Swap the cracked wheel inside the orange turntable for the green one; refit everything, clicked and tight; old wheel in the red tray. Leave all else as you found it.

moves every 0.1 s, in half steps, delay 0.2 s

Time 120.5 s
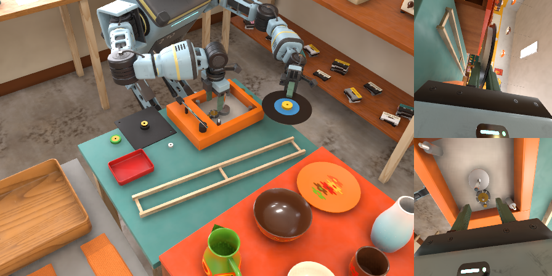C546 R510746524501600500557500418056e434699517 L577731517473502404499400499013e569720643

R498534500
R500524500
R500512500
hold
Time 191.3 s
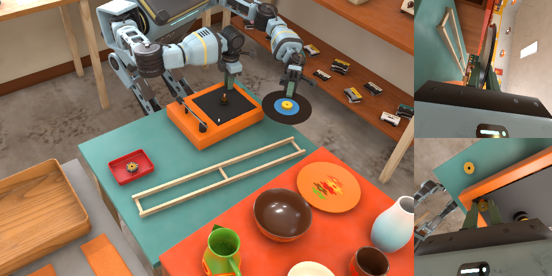C546 R525747555500600500517500402023e455696524 L577731517473502404499400499013e569720643

R504498502500610498500
R504498500500610498500
R504498500500610500500
R504498500500610500500e500484504
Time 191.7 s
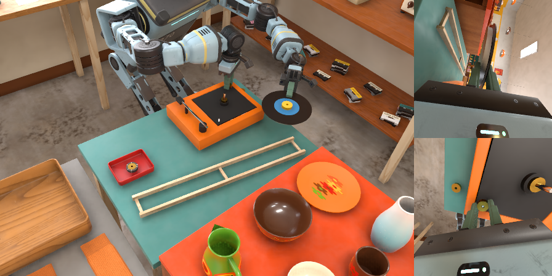C546 R525747555500600500439500421023e455693525 L577731517473502404499400499013e569720643

R504498500500612500500
R504498498498610500500
R502498498498612500500
R502498498500612500500e501480506
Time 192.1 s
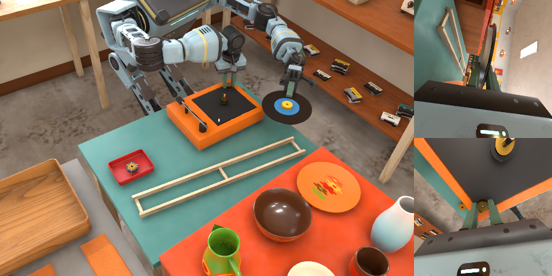C546 R525747555500600500402500482023e455691525 L577731517473502404499400499013e569720643

R502498498500604500510
R502498498500564500508
R500500500500522500500
hold
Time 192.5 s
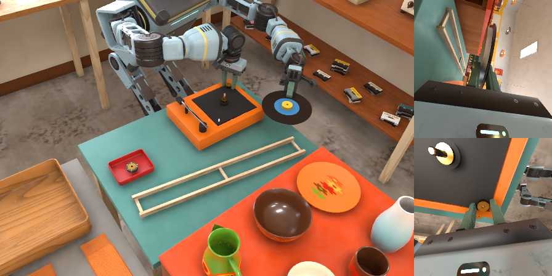C546 R525747555500600500417500556033e455688526 L577731517473502404499400499013e569720643

R500500502500492500500
R500500500500454500500
R500500500498412500500
R500500500498392500500
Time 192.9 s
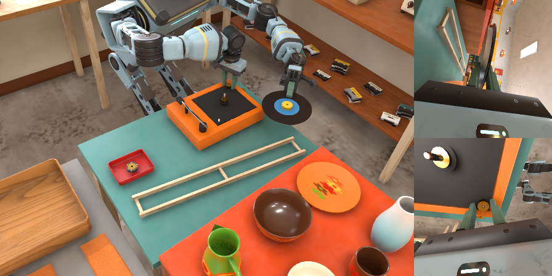C546 R525747555500600500416500554031e455687526 L577731517473502404499400499013e569720643

R498498502500390500500
R500498500500390500500e498510496
R500500500500390500500
R500500500500388500500
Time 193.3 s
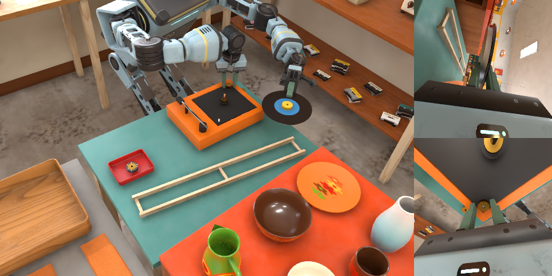C546 R525747555500600499405500468031e455691525 L577731517473502404499400499013e569720643

R500500500500390498500
R498500500500388498500e500508498
R498500500500390500500
R500500502500390500500
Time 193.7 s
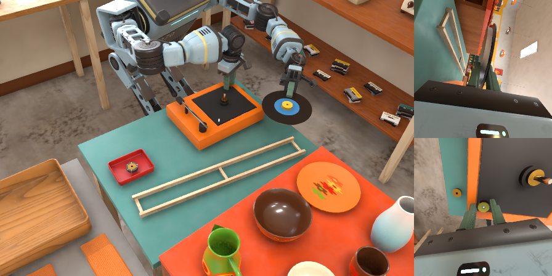C546 R525747555501600500452500412031e455694525 L577731517473502404499400499013e569720643

R500500502500390500500
R500500500500390500500e502506500
R500500500500388500500
R500498502500388498500
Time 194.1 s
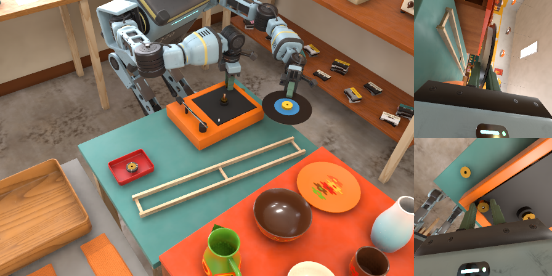C546 R525747555500600500533500406031e455696524 L577731517473502404499400499013e569720643

R498500500500390498500
R498500500500390500500
R500500500500388500500e502506500
R500500502500388500500
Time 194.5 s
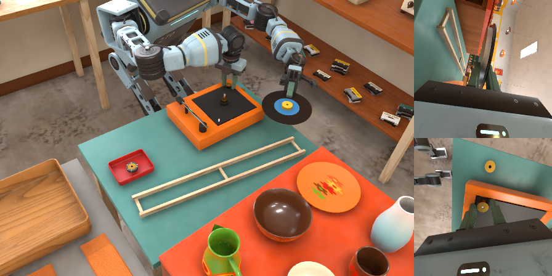C546 R525747555500600501596500470031e455699524 L577731517473502404499400499013e569720643

R500498500500390498500
R500498500500390498500
R498500500498388500500e500502500
R500500502498388500500
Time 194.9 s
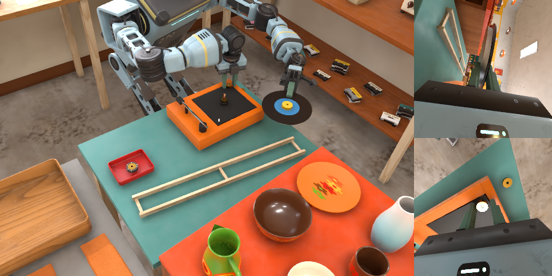C546 R525747555500600501586499551031e456701524 L577731517473502404499400499013e569720643

R500500502500390500500
R498502500500390500500
R500500498500398498500
R500500500500434500500
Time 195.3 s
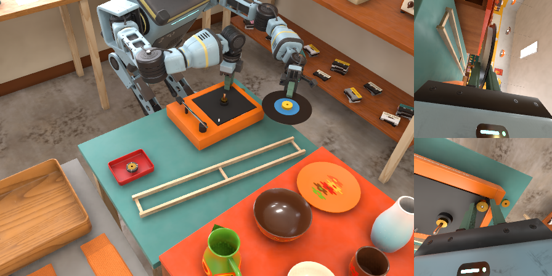C546 R525747555500600500519500598031e456702524 L577731517473502404499400499013e569720643

R500498500500476500500
hold
R498500500500500500469
hold
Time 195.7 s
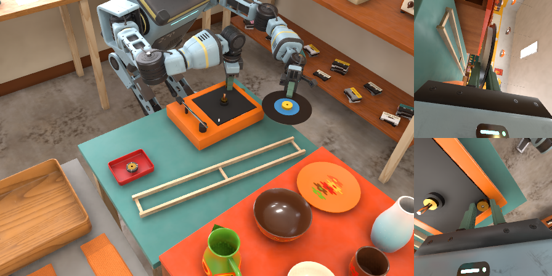C546 R525747555500600500490500599031e456703524 L577731517473502404499400499013e569720643

hold
hold
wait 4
R500500502500548500500e498488500
R500500502500594500500
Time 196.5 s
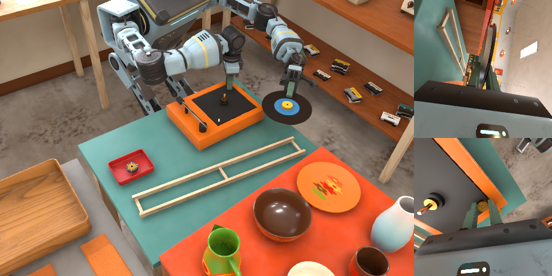C546 R525747555500600500490500599024e456703524 L577731517473502404499400499013e569720643

R500500502500608500500
R500500502500610502500
R500500502500610502500
R500500502500610500500e498490500
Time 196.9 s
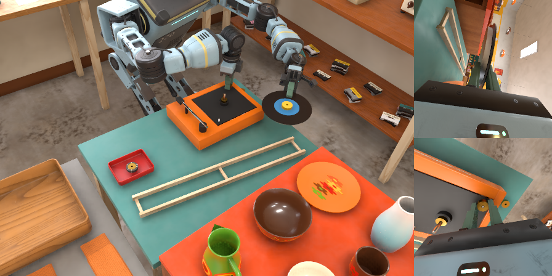C546 R525747555500600500544500590024e456701524 L577731517473502404499400499013e569720643

R500500502500610500500
R500500502500612500500
R500500502500612500500e498488500
R500500502500612500500
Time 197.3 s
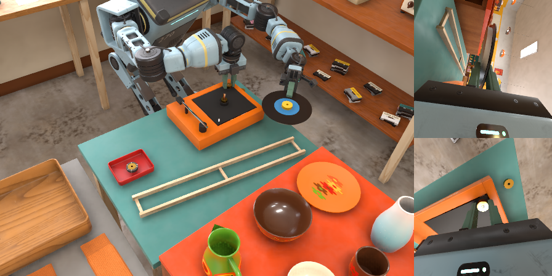C546 R525747555500600500596500528024e455700524 L577731517473501404499400499013e568719643

R500500502500610500500
R502500502500610500500
R502500502502612500500e500488504
R502500502502610500500
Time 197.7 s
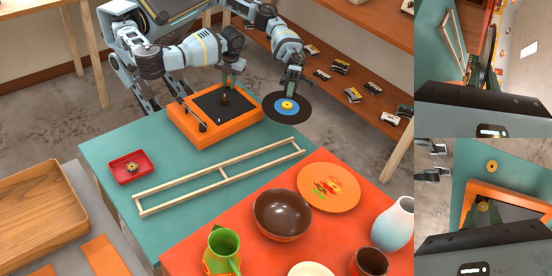C546 R525747555500600500579500439024e455698524 L577731517473502404499400499013e569720643

R502500502500610500500
R502500502500612500500
R502500502500612500500e498486502
R502500502500610500500
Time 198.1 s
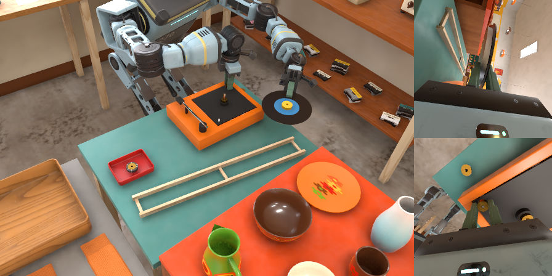C546 R525747555500600500518500402024e455696524 L577731517473502404499400499013e569720643

R502500502500612500500
R502500502500610500500
R502500502500612500500e500484504
R502500500500610500500
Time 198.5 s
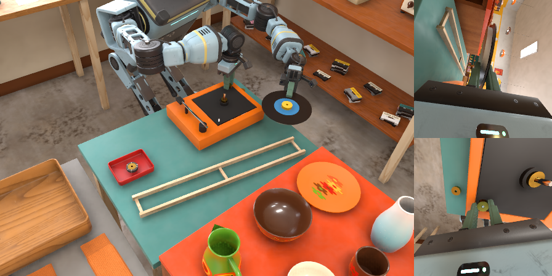C546 R525747555500600499439499421024e455693525 L577731517473502404499400499013e569720643

R502500500500610500500
R502500500500610500500
R502500500500612500500e498482504
R502500500500604500510
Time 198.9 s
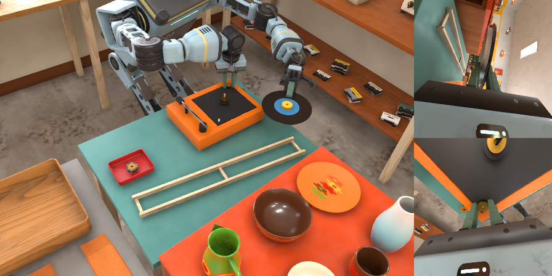C546 R525747555500600499400499492024e455691525 L577731517473502404499400499013e569720643

R502500500500564500507
R500500500500522500500
hold
R500498500500492500500
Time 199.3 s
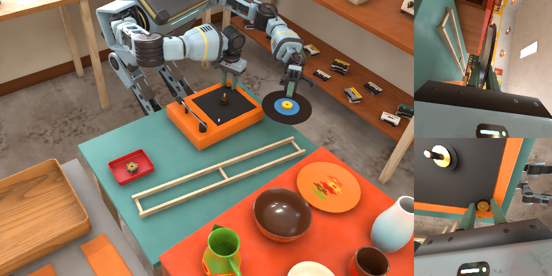C546 R525747555499600500418500558031e455688526 L577731517473502404499400499013e568720643

R500498500500454500500
R500500500500412500500
R498500500500392500500
R498500500500390498500
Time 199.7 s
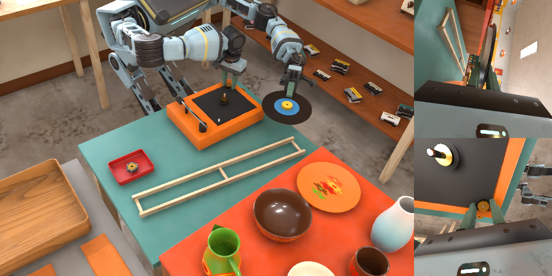C546 R525747555499600500412500547031e455688526 L577731517473502404499400499013e568720643

R500500502500390498500e500508498
R500500502500390500500
R500498500500388500500
R500500500500388500500
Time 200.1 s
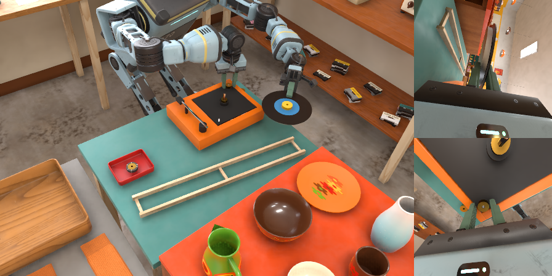C546 R525747555500600500405500468031e455692525 L577731517473502404499400499013e569720643

R500500500500388500500
R500500500500390498500e500508498
R500500500500390498500
R498500502500390500500
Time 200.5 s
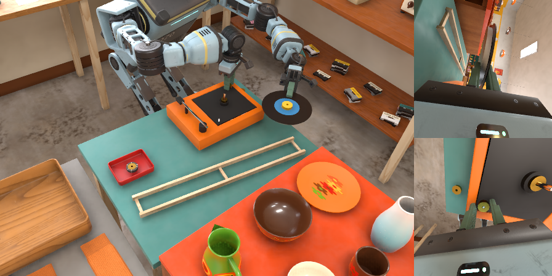C546 R525747555500600500472500404031e455695524 L577731517473502404499400499013e569720643

R498500502500390500500
R500500500500388498500e502506498
R500500500500388498500
R498498500498390500500
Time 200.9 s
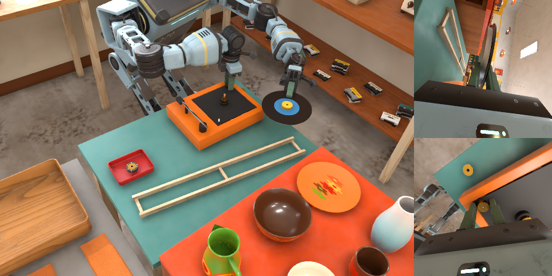C546 R525747555500600500542500409031e455697524 L577731517473502404499400499013e568720643

R498500500498390500500
R500500502500388500500
R500500500500390500500e504504502
R500500500500388500500
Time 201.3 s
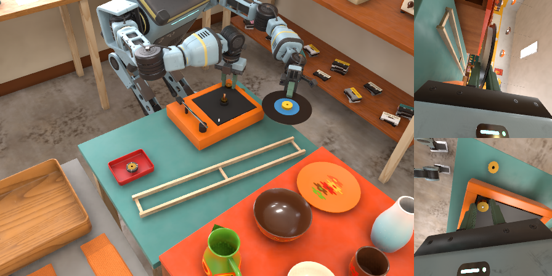C546 R525747555500600500598500481031e455700524 L577731517473502404499400499013e569720643

R500500502500390500500
R500500502500398500500
R500500500500436500500
R498500500500478500500
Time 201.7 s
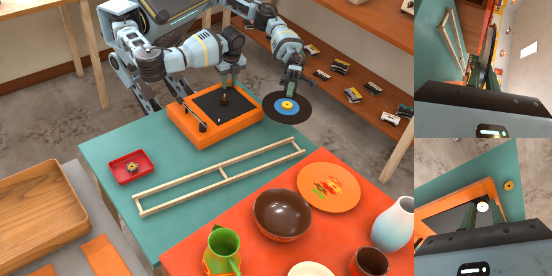C546 R525747555500600500580500560031e456701524 L577731517473502404499400499013e568719643

hold
R500498500500500500469
hold
hold
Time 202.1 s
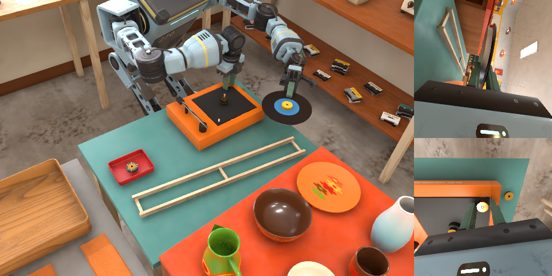C546 R525747555499600500567500574031e456701524 L577731517473502404499400499013e568719643

hold
hold
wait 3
R500500502500546498500e496492498
R502500502500590500500
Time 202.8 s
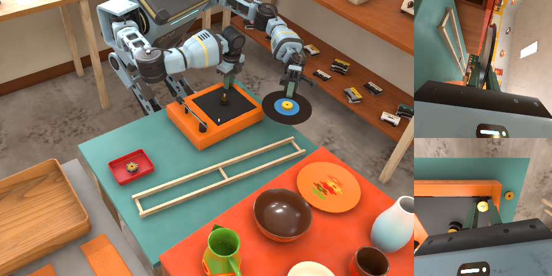C546 R525747555499600500567500574022e456701524 L577731517473502404499400499013e568719643

R502500502500606500500
R502500502500608500500
R502500500500608500500e498490500
R502500500500608500500
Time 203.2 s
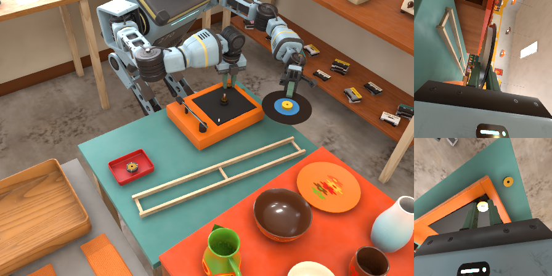C546 R525747555500600500598500520022e456700524 L577731517473502404499400499013e569720643

R502500500500608500500
R502500500500608500500
R502500500500608500500e496484502
R502500500500608500500
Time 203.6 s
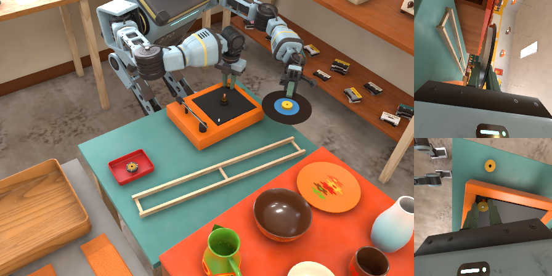C546 R525747555500600500582500443022e455698524 L577731517473502404499400499013e569720643

R502500498500606500500
R502500498500608500500
R502500498500608500500
R502500498500608500500e498486502
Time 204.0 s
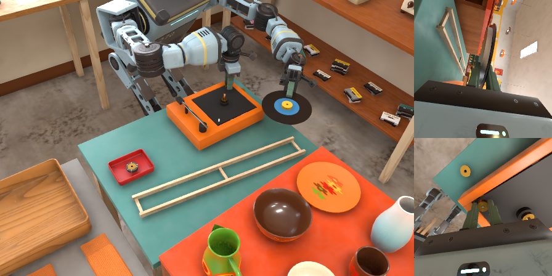C546 R525747555500600500515500401022e455696524 L577731517473502404499400499013e569720643

R500500498500610500500
R500500498500608500500
R500500498500608500500
R500500498500602500500e498486502
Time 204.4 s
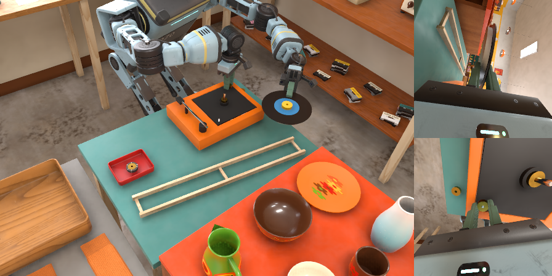C546 R525747555500600499438500421022e455694524 L577731517473501404499400499013e569720643

R500500498502582500500
R500500498502558500500
R500500498500546500500
R500500498500542500500
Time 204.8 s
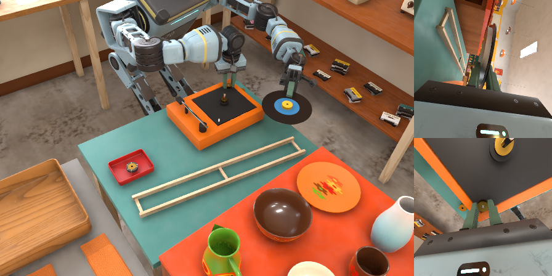C546 R525747555500600500402500481022e455691525 L577731517473502404499400499013e568719643

R498500498500542500500
R498500498500542500500
R498500498500528500500
hold
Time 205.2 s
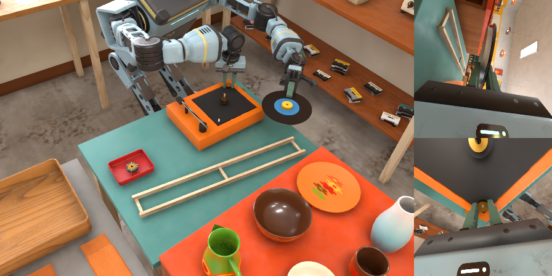C546 R525747555500600500401500512022e454691525 L577731517473502404499400499013e568719643

hold
R498500498500502500514
hold
hold
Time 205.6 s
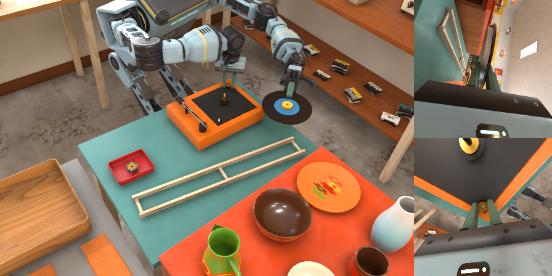C546 R525747555500600500401500516032e454691525 L577731517473502404499400499013e568719643

R500500502
hold
hold
hold
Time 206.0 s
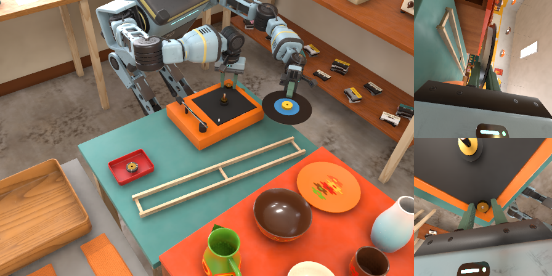C546 R525747555500600500401500517036e454691525 L577731517473502404499400499013e568719643

hold
R500476502500496500500
R500458502500486500500
R507462505498456500500e503480508
R513476509498426500500
R517488512500408500500
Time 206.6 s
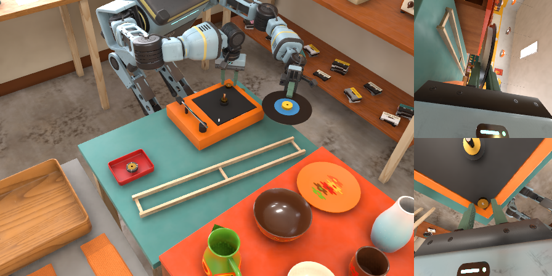C546 R525743555500600500401500512036e454689525 L577731517473502404499400499013e568719643

R522496516500402500503
R524504517500400500500
R524506519500398500500
R524508519500398498500
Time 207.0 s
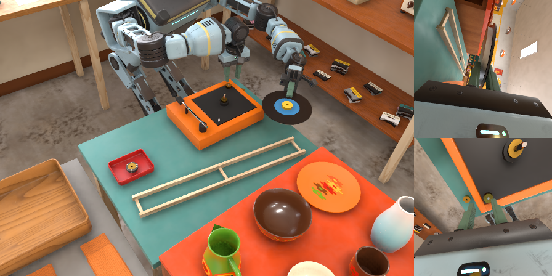C546 R529740557500600500413500450039e458689527 L577731517473502404499400499013e569720643

R524510519500398498500e526510513
R524514519500400500500e526508515
R524518519500400500500
R522524518500400498500
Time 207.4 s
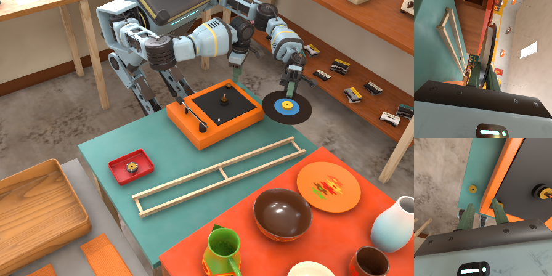C546 R534741561500600500473500404039e464693530 L577731517473502404499400499013e569720643

R520526514500404498500
R513526511500420498500
R507524507500440500500
R502514504500468500500
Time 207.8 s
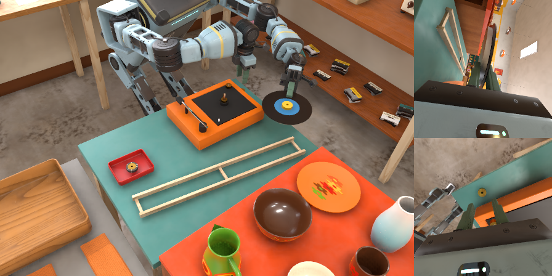C546 R539746565500600500546500411039e470697533 L577731517473502404499400499013e569720643

hold
hold
R500500500500500500500
hold
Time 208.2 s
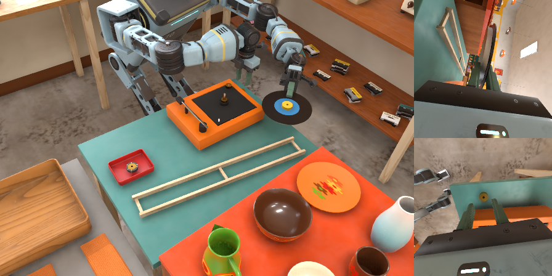C546 R540750566500600500569500428039e471699533 L577731517473502404499400499013e569720643

hold
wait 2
R500518500
R500538500
R500548498
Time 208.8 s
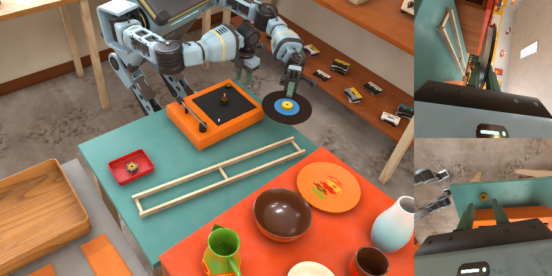C546 R540750566500600500569500428039e471700533 L577731517473502404499400499013e569720643

R500544500
R500534500
R500522500
R500512500
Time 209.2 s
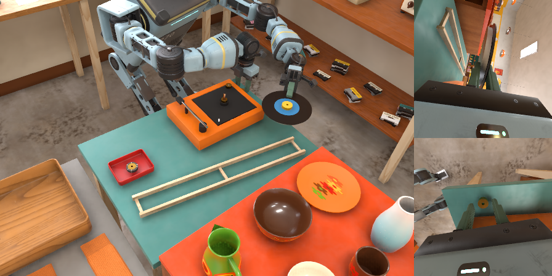C546 R540760565500600500569500427039e471704533 L577731517473502404499400499013e569720643

hold
R498500502
R498500502500500500461
hold
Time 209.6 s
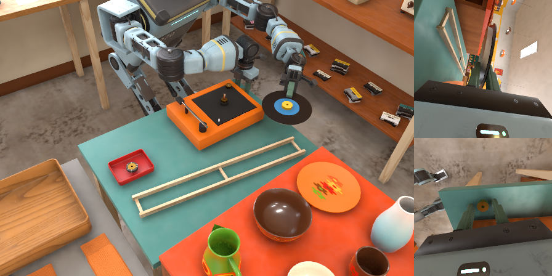C546 R540762565500600500569500427039e471706533 L577731517473502404499400499013e569720643

hold
hold
hold
hold
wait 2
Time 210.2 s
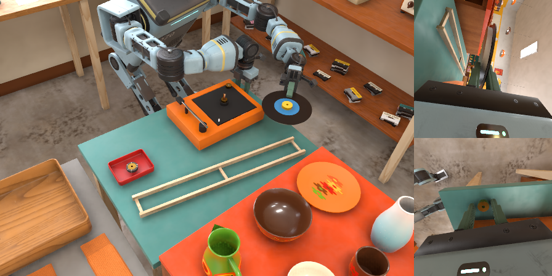C546 R540762566500600500569500428028e471706533 L577731517473502404499400499013e569720643

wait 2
R500494500
R500476500
R500454500
R500440498500494498500
